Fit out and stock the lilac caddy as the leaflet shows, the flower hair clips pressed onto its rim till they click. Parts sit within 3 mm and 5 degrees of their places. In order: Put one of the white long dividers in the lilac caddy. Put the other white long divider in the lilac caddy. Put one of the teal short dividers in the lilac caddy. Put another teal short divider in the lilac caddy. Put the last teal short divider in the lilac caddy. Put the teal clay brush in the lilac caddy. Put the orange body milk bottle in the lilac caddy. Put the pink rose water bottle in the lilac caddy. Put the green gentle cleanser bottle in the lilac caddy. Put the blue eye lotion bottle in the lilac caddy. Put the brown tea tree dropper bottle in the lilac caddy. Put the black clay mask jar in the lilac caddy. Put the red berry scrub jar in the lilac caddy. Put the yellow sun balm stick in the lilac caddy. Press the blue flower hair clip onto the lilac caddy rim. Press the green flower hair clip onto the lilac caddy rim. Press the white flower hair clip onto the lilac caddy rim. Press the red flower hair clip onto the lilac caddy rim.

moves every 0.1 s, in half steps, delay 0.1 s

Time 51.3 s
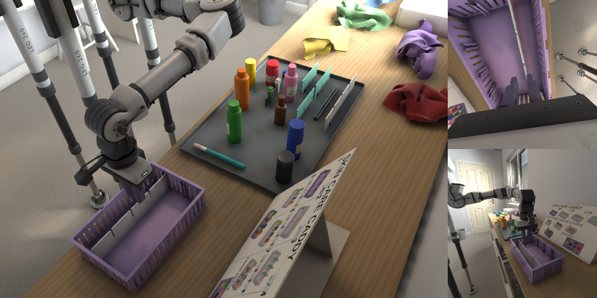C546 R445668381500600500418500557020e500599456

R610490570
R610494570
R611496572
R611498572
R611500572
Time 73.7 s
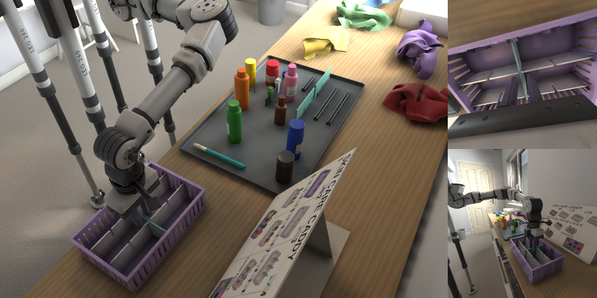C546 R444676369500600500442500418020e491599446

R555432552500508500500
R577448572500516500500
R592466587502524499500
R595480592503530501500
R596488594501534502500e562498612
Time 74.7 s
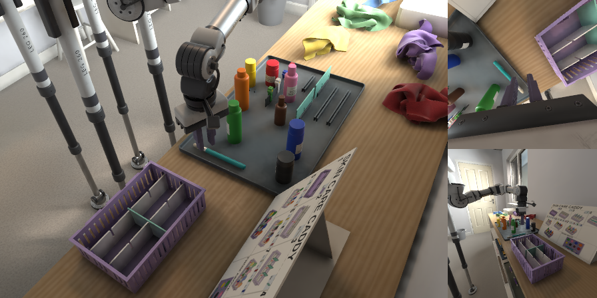C546 R486659411500600499412500453020e517591499

R596494594500536500500
R596492594502538499500
R598492593502538499500
R598494593500538500500
R598494593500536500500
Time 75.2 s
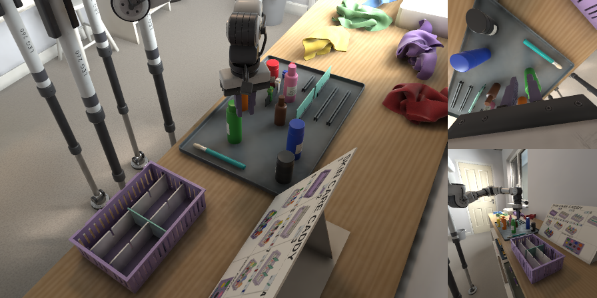C546 R511657435500600499401500484020e517594528

R598492593502536499500
R598492590502538499500
R598494593502538499500
R598494593500538500500
R598492593500538500500
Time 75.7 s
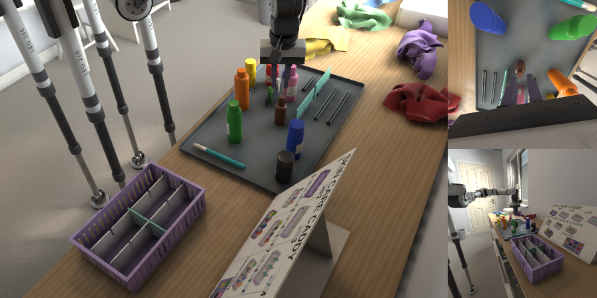C546 R537656460500600500402500518020e511597548

R598494593502538499500
R598498593502538499500
R597506591502534499500
R597518591502530499500
R587538582502522499500
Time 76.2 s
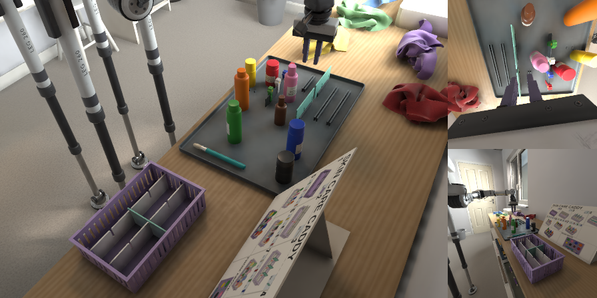C546 R561655484499600500412500548020e507601557

R574562569499514498500
R550572546499508498500
R526568523
R507548505
R500524500
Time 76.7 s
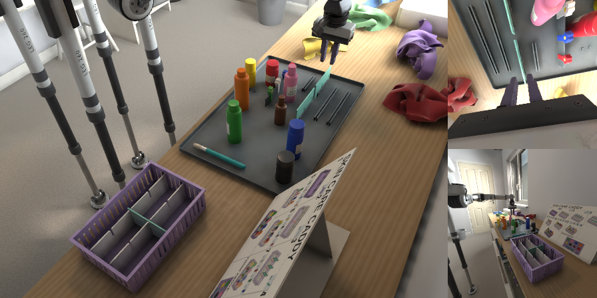C546 R575671498500600499417500556020e508610558

hold
hold
hold
R501522497
R499544498
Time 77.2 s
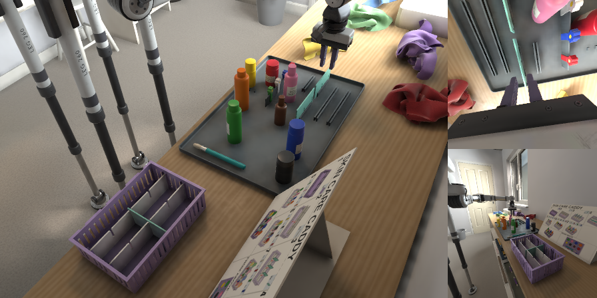C546 R575674498500600500417500556020e508611558

R499548498
R500536500
R500532500
R500532500
R500524500
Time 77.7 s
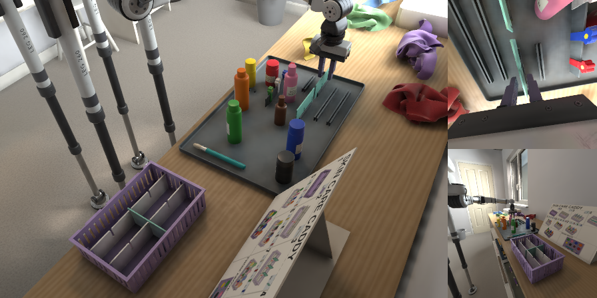C546 R575684497500600500417500556020e508616557

hold
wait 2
R500498500500500500480
hold
R500500500
hold
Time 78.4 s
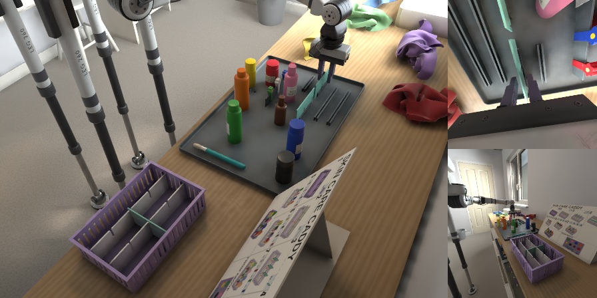C546 R575685497500600500417500556019e508616557

hold
hold
R500494500e500506500
R500484500
R500470500
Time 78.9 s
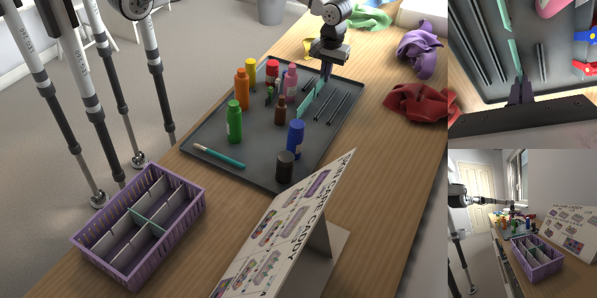C546 R575684497500600500417500556002e508617558

R500456500
R499432498
R496402497
R486382487501498502500
R470380473501494502500
